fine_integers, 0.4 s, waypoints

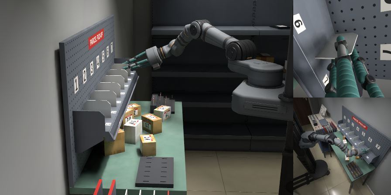R 847 -254 250, 86 35 -37, 11 58 81, 28. Camera -175 1602 706, 42 -86 -29, -90 -43 -1
84667,-25359,25029,6794,19585,9271,2803

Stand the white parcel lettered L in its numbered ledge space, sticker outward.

84586,-25473,25029,6814,19601,9278,2806
